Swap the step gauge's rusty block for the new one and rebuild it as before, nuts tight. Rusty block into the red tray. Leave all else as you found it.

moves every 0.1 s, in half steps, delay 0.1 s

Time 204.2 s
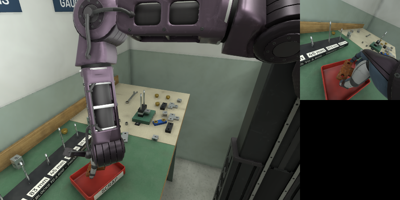C528 R461610343466594499496500600039t513505605i513574605m505538553r491535547l482535542e479508341

hold
R500498498
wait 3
R503518504
R503538506
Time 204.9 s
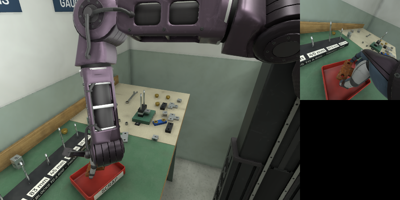C528 R460610343466594499496500600039t513505605i513574605m505538553r491535547l482535542e479508341

R503550506
R502546502e517562528
R502534500e510542511
R504522497
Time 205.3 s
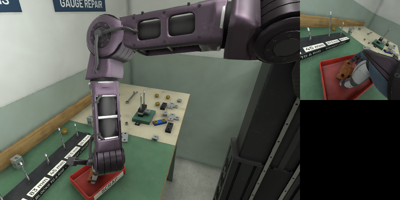C528 R460620344466594499497500600039t513505605i513574605m505538553r491535547l482535542e482520347

R502508498
hold
hold
hold
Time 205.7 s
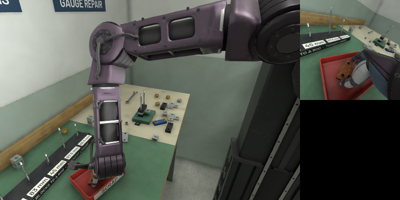C528 R460621344466594499496500600039t513505605i513574605m505538553r491535547l482535542e482521347

Rt501508500i501492500
Rt500501500i500499500
Rt500498500i500502500
Rt500496500i500504500
Rt500492500i500508500m500499502r500500501l500500501
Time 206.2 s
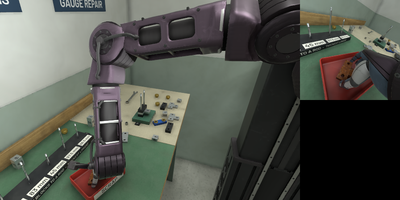C528 R460621344466594499496500600042t513502604i513577605m505538553r491535547l482535542e482521347

Rt500492500m500500505r500499505l500498504
Rt500495500m500500505r500499504l500499503
Rt500499500m500500505l501498505
R502488500m500500504r500500502l500500503
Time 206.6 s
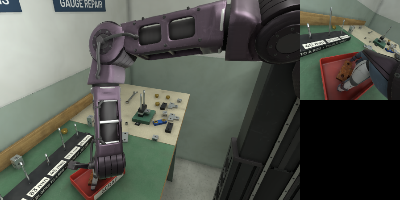C528 R460621344466594499496500600053t513495604i513584605m505537558r491534551l482534546e482521347

R502466500m500499504
R502448500r500500502l500500501
R502438502r500500502l501500501
R507446519501500496500
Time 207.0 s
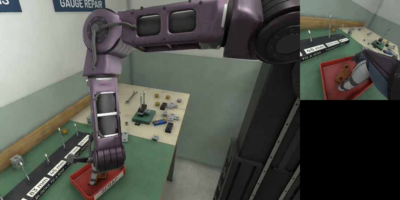C528 R461613344466594499496500600052t512496605i513584605m505536562r491534553l482533549e480511344

R514464546500500490500r500500502
R523482575501500484500l500500501
R528492595501500482500
R529498605503500479500l500499501
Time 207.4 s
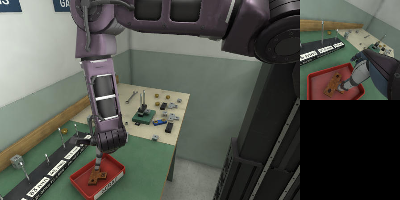C528 R464608356474597499496500600052t512496605i513584605m505536562r491534555l482533550e479501339

R530500609502500477500
R530502607502500477500
R530502607500500478500
R529510603500500478500
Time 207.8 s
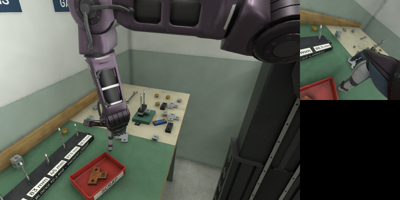C528 R470609377488599500496500600052t512496605i513584605m505536562r491534555l482533550e479501340

R528522597501500480500
R523532575501500484500
R516536548
R509528521501500496500
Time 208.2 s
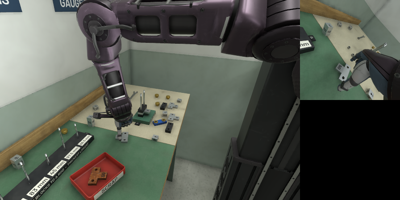C528 R474615392499600499496500600052t512496605i513584605m505536562r491534555l482533550e480508345

R505516505
hold
hold
hold
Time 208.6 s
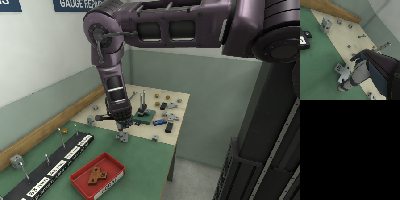C528 R474617393500600500496500600052t512496605i513584605m505536562r491534555l482533550e481510347

R504512499
R504524499502498500500
R504530499
R502524498
R502514498
